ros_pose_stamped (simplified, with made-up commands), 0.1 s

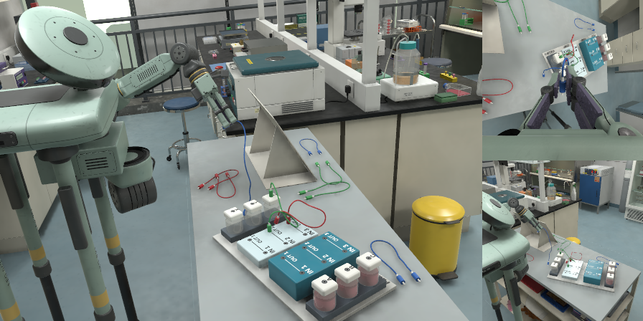R 526 128 313, 42 -47 -78, -6 -87 49, 11. Base. Camera 422 -1153 750, 9 91 -41, 99 -14 -8
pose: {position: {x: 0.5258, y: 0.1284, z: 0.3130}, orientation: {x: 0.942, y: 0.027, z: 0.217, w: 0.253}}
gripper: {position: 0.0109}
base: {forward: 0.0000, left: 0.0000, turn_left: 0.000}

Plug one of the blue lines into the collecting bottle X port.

pose: {position: {x: 0.5299, y: 0.1387, z: 0.3250}, orientation: {x: 0.934, y: 0.111, z: 0.230, w: 0.251}}
gripper: {position: 0.0089}
base: {forward: -0.0002, left: -0.0001, turn_left: 0.000}
